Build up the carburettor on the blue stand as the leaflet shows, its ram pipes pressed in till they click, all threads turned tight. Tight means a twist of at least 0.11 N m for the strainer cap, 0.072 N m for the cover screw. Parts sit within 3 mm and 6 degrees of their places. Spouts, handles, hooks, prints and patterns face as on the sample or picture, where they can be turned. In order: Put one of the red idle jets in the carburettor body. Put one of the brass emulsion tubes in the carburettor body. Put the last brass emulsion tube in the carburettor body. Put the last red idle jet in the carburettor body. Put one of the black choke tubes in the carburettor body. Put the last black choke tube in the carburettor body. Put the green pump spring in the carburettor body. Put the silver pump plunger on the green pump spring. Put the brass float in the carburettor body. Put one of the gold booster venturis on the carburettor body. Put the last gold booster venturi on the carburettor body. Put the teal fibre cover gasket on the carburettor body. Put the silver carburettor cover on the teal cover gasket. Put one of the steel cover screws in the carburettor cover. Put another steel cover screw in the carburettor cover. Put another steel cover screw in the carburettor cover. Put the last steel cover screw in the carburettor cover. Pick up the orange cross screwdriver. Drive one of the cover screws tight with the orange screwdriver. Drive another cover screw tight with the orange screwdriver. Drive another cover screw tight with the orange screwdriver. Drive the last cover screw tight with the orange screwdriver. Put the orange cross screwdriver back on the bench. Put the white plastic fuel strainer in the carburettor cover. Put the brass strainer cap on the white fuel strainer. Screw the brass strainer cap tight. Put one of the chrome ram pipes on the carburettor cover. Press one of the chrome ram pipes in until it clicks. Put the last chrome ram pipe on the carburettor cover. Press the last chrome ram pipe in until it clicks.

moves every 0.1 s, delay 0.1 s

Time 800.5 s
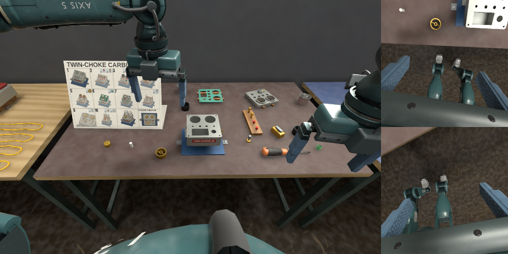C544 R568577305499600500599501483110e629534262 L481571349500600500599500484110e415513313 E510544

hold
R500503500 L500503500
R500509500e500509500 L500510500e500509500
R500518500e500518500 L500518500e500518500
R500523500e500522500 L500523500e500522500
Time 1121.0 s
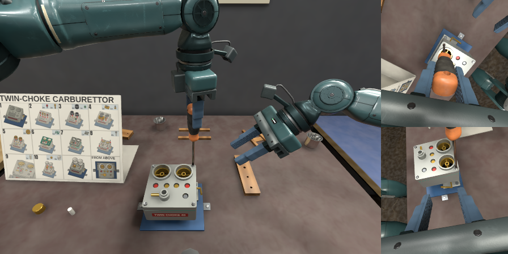C537 R529579329429570500499500600043e625540279 L503561338500600500509500400031e435512308 E500537

L499503500500559500500e498511504
L499503500500559500500
L499503500500559500500e500510504
L499503500500559500500
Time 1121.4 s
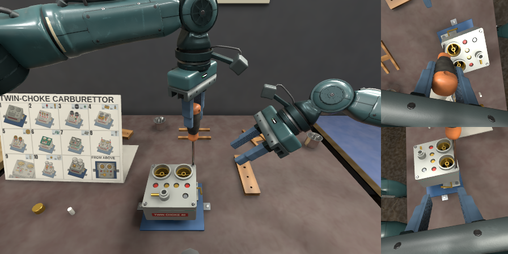C537 R529579329429570499499500600043e625540279 L503561338500600500428500431031e434516309 E500537

L499503501500559500500e499509503
L499503501500560500500
L500503501500559500500e500507502
L500503501500556500500
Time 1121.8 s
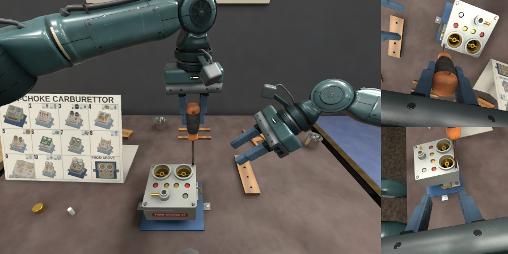C537 R529579329429570500499500600043e625540279 L503561338500600500401500513031e434520310 E500537

L500502501500549500500
L500499500500530500500
L500496500500507500500
L500495500500478500500e500493498
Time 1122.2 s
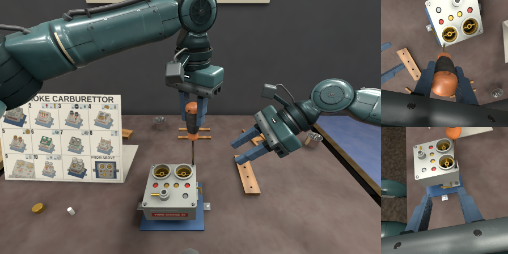C537 R529579329429570499499500600043e625539279 L503560338500600500416500555031e435522311 E500537

L500497499500453500500e499490497
L500499499500443500500
L500500499500441500500
L501500500500441500500e500491497
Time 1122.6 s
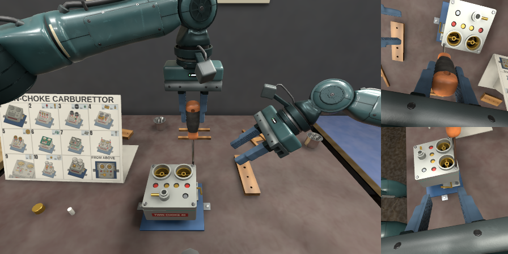C537 R529579329429570499499500600043e625540279 L503560338500600500402500478031e434518310 E500537

L501500500500442500500
L501499499500442500500e501490496
L500500500499441500500
L501499500499441500500e501490496
